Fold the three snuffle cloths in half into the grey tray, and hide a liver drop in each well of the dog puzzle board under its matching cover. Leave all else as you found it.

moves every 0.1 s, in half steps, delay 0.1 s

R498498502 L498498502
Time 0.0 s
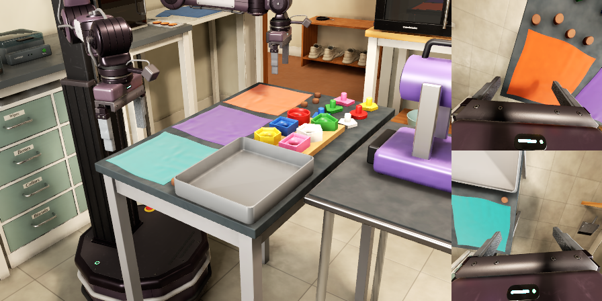C527 R442609478500600500461500408110e403562560 L542623637500600500461500408110e456562664

hold
L494500504 B502500500
L490500504 B504500500
L490500504 B505500500
L488500505 B506500500
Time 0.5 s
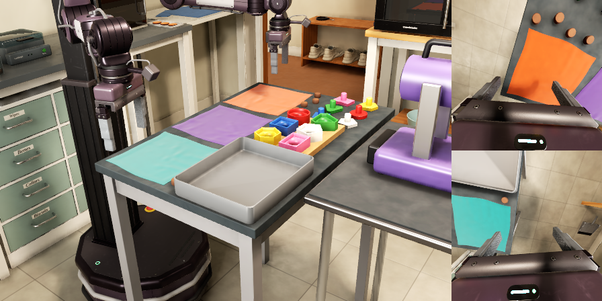C527 R442608478500600500461500408110e404562560 L542623637500600500461500408110e456562664

L484498509 B508500500
L480498511 B510500500
L478500509 B511500500
L476500509 B512500500
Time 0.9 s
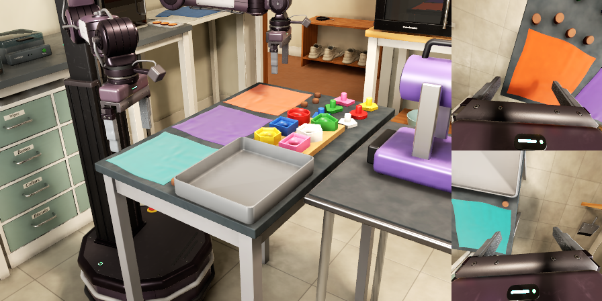C527 R446608477500600500461500408110e407562558 L542623637500600500461500408110e455562664

L475500511 B513500500
L473498513 B514500500
L471498513 B514500500
L471500513 B515500500
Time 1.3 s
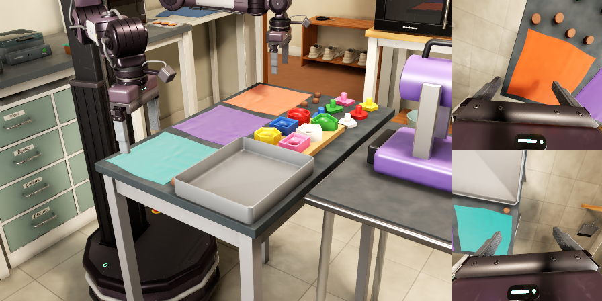C527 R451609474500600500461500408110e412562556 L542623637500600500461500408110e455563663

L471500515 B516500500
L471500515 B516500500
L469500513 B516500500
L469500513 B516500500
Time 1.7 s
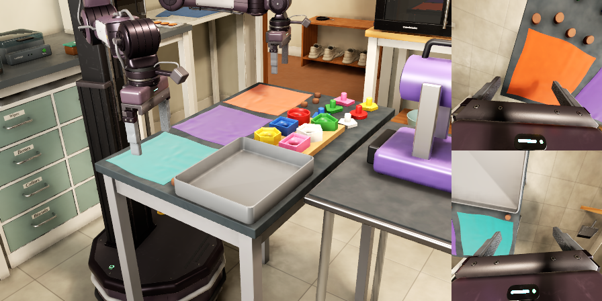C527 R457609472500600500461500408110e419562553 L542623637500600500461500408110e455563663

L469498513 B516500500
L471498513 B515500500
L471500513 B515500500
L473500513 B514500500
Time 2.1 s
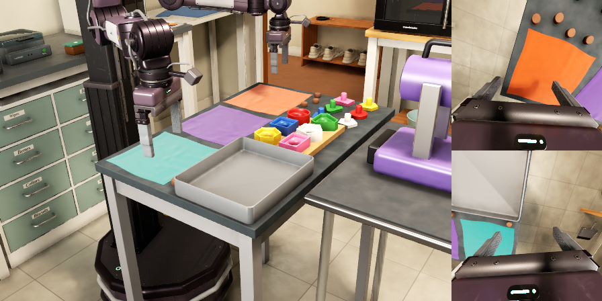C527 R464609469500600500461500408110e425562550 L542623637500600500461500408110e455562662

L475500511 B513500500
L476500511 B512500500
L478498511 B511500500
L480498511 B510500500
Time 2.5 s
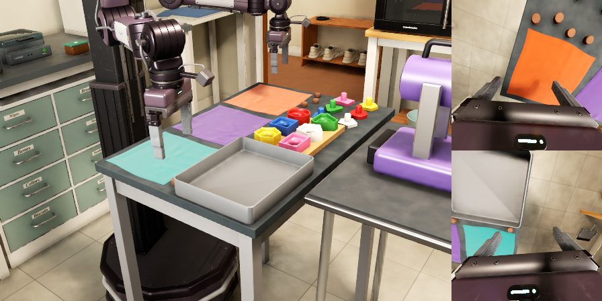C527 R469609466500600500461500408110e431562548 L542623637500600500461500408110e455561661

L482500509 B508500500
L486500507 B507500501
L488500507 B505500501
L492500504 B504500500
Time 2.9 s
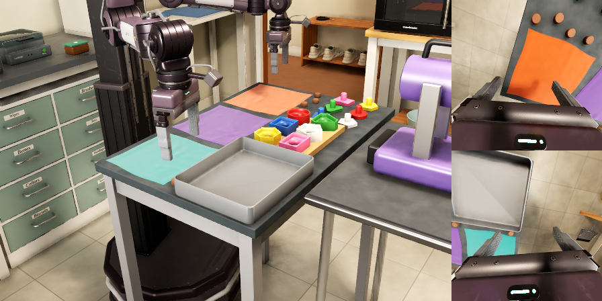C527 R473609465500600500461500408110e434562547 L542623637500600500461500408110e454560660

L496498502
L498498502
hold
hold
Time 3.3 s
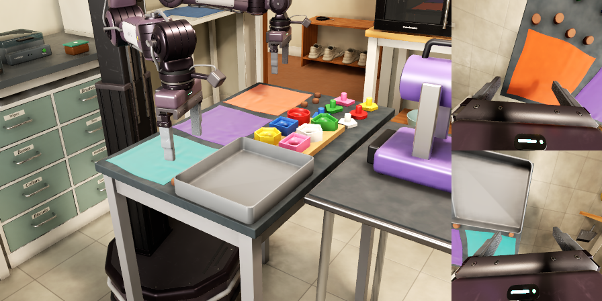C527 R474609465500600500461500408110e435562546 L542623637500600500461500408110e455559660

L498500502
hold
hold
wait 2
R498500502 L498498502
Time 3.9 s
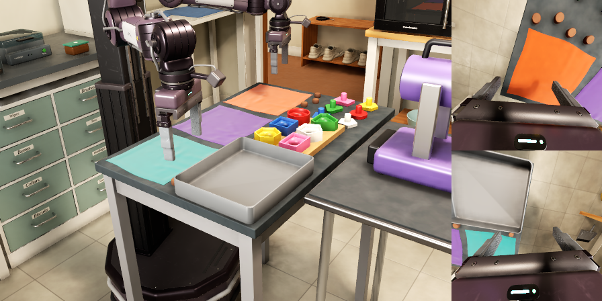C527 R474609465500600500461500408110e435562546 L542623637500600500461500408110e454559660

R498506502e500508498 Le502508500
R498516502e500518498 Le500520500
R498524502e500528498 Le500528498
R500528502e502530498 Le500532498
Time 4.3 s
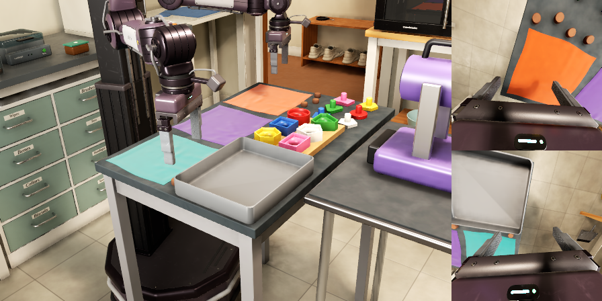C527 R474611465500600500461500408110e435564546 L542623637500600500461500408110e454561660

R500528502e502530498 Le502532500
R498524502e500528498 Le502528500
R498518502e500520498 L498500502e502522498
R498508502 Le502510498
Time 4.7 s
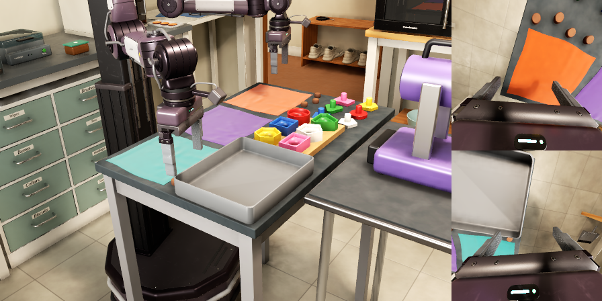C527 R474618465500600500461500408110e435571546 L542623637500600500461500408110e454568660

hold
hold
hold
R505500520500496500496 L500502502500508500496
R510502540500490500493 L500504502500514500493
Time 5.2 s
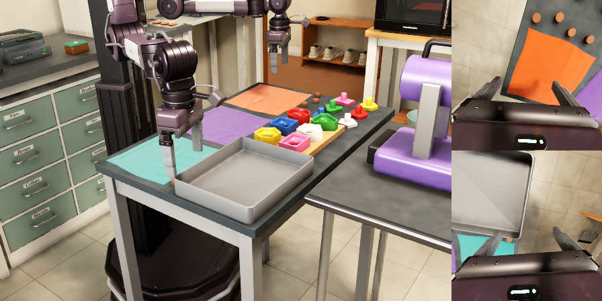C527 R474618465500600500461500408110e435572546 L542623637500600500461500408110e454569660

R513500553500486500500 L500504504500518500500
R515500557500486500489 L500504504500520500489
R517500561500484500500 L500504502500522500500
R519498565500482500497 L500504502498524500496
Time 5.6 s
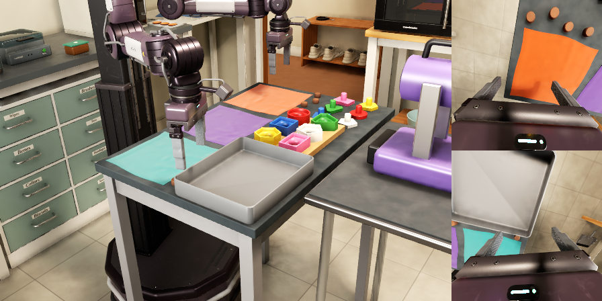C527 R477619475500600500469500405099e432572553 L542624637500600500449500414100e454569659

R519498571500482500500 L500504502498526500500
R522498575500482500497 L500506502500528500496
R522498579500480500500 L500506504500528500500
R522498581502478498496 L500506504500530500496
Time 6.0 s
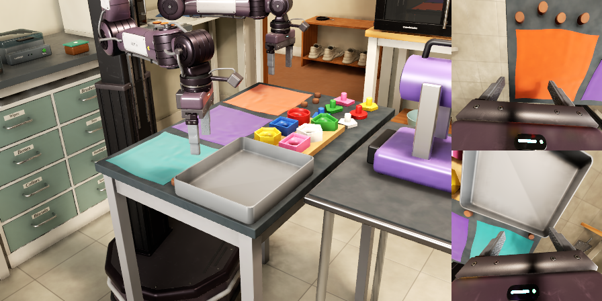C527 R482619490500600499483499402093e426572561 L542625637500600500433500426092e454569658

R524500585502478498500 L498506502500530498500
R526500587500478500496 L500506502500532498497
R524502587500476500500 L500506504500532500500
R524502589502476500497 L500506502500532500496
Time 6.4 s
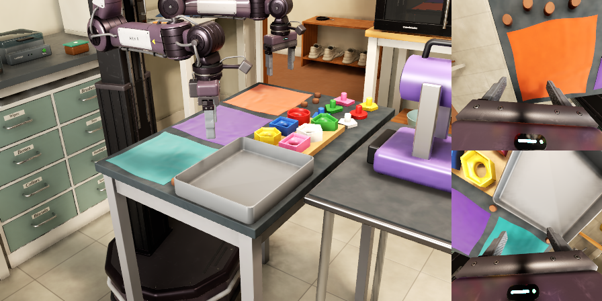C527 R488619509500600500500500400085e417570566 L542627638500600500417500444085e455569657

R526504591502476500500 L500508502500534500500
R526506593500476500496 L500508502500534500497
R526510593500476500500 L500506502500534500500
R526510593502476498497 L500506502500534500496
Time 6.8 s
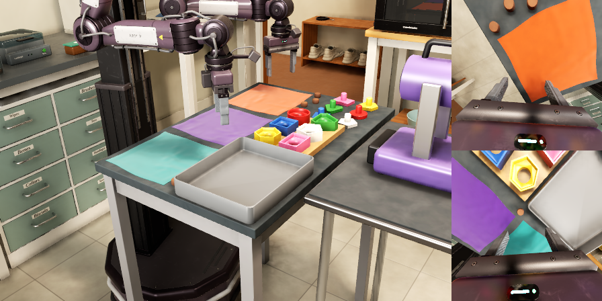C527 R494620529499600499519500402078e410568562 L543629638500600500406500467078e456570657

R528512593502476498500 L500506502500534500500
R528514593500476500496 L500508502500536500497
R526516591500476500500 L500508502500534500500
R526516589502476500497 L500506502500532500496
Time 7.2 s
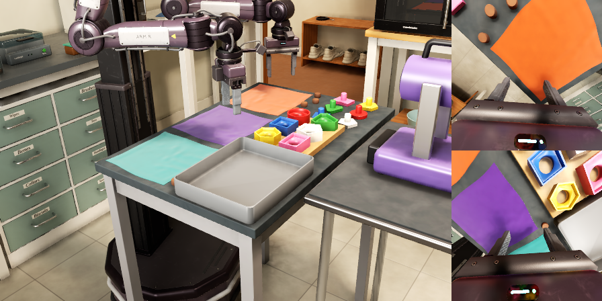C527 R500623550500600499536500407071e410569554 L543630639500600500400500494071e457570656

R526516589502476500500 L500506504500532500500
R526516589502476498496 L500506504500532500497
R524518585502478498500 L500506502500532500500
R522518581500480500497 L498506500500530500496
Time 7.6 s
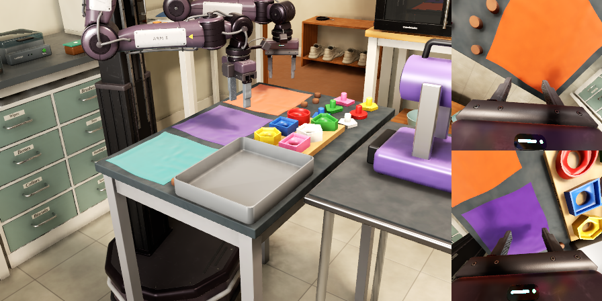C527 R506627570500600500553500415064e418571550 L544632639500600500402499519064e458570657

R522518577500480500500 L498504502500528500500
R521518573502480500496 L500504502498528500497
R521516571502480500500 L500504500498526498500
R519514567500482498497 L498504500500524498496
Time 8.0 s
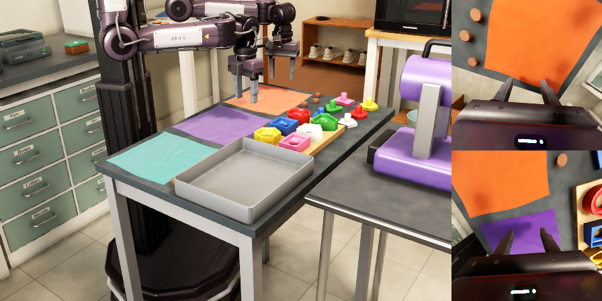C527 R512631587500600500566500425057e430572551 L544634640499600500409499541057e460571657

R515512561500484498500 L498504502502524500500
R515510555502486500496 L498504500500522500497
R512508549502488500500 L498504500500518500500
R510506542502488500500 L500502500500514500500
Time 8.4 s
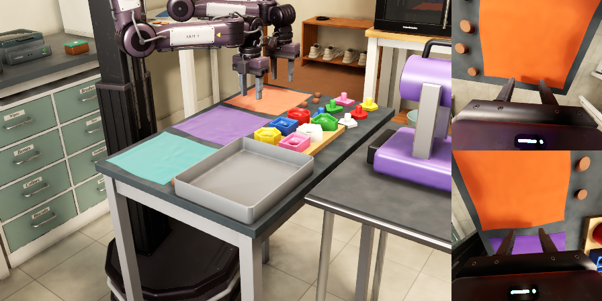C527 R516634601500600499575500433050e439572554 L544635640500600500418500557050e461571658

R505502522 L498500498500510500500
R500500506 L498498498
hold
hold
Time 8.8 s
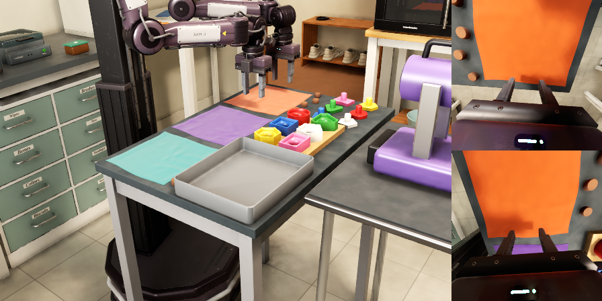C527 R518635607500600500578500438050e443571557 L544635640500600500422500563050e462571659

hold
R498498500
R496498500
R496496500 L496498498
hold
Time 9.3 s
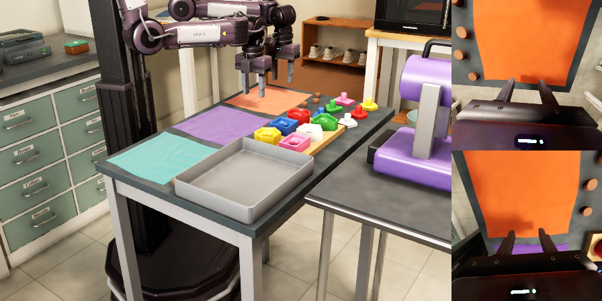C527 R518635607500600500578500437050e443571557 L544635640500600500422500563050e462571659

hold
L498498500
hold
R496508498 L498506498
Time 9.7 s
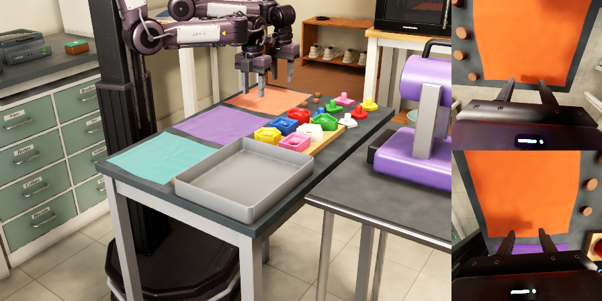C527 R518635607500600500578500437050e443571557 L544635640500600500422500563050e461571659

R494520494 L498518498
R494528492 L496526498
R494528494 L498524496
R494522494 L498522496
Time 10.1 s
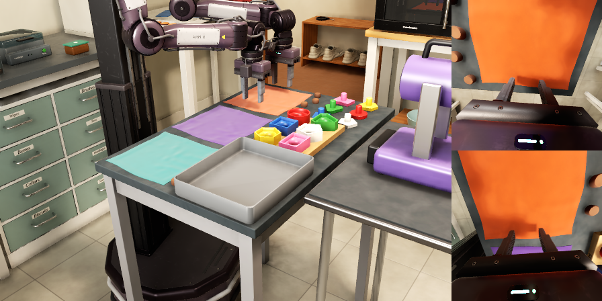C527 R517640606500600500578500437050e443571556 L544640639500600500422500563050e463571662

R496518496500498498500 L498516498
R498514498 L496512500
R498510498 L496510498
R496508498 L498508498
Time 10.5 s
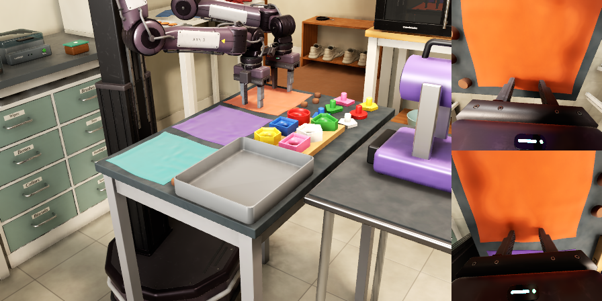C527 R516644605500600500579500438050e444571555 L544643639500600500422500563050e464571666

R498506500 L498506500
R498504500
R498506500 L498504498
L498504498500498500500
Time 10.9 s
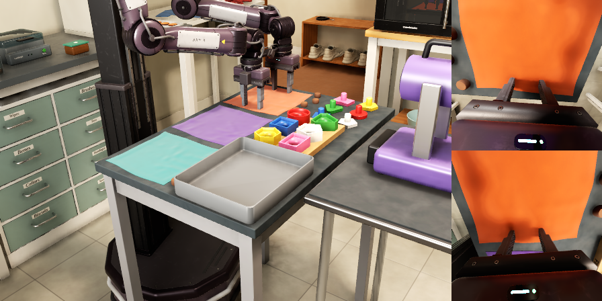C527 R516644605500600500579500438050e444571555 L544644639500600500422500563050e465570667

hold
hold
R498506500500500500494 L498504500500500500494
hold
L498504500500500500494
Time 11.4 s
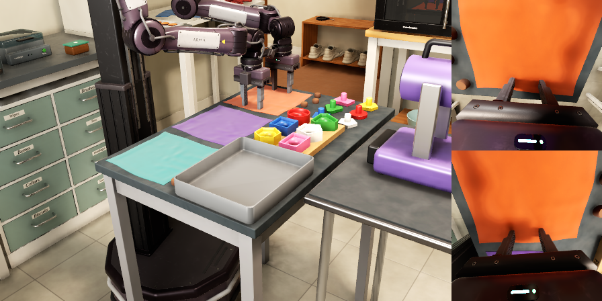C527 R516644605500600500579500438050e444571555 L544644639500600500422500562050e465570668

hold
L498504498500500500497
hold
R498506500500500500493 L498504500498500500495
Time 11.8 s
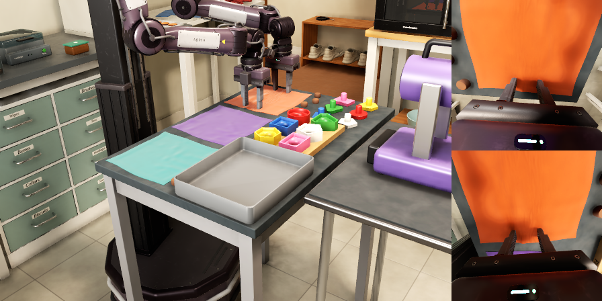C527 R516644605500600500579500438045e444571555 L544644639501600501422500562042e465570668

hold
hold
hold
R496506498500500500493 L498504500500500500493
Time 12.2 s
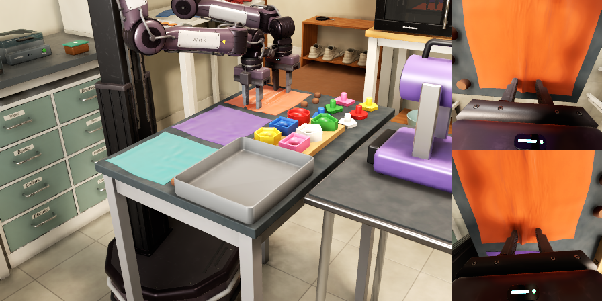C527 R516644605500600500579500438038e444571555 L544644639500600500422500562038e465570668

hold
hold
hold
R496506498500502500493 L498504500500500500494
hold
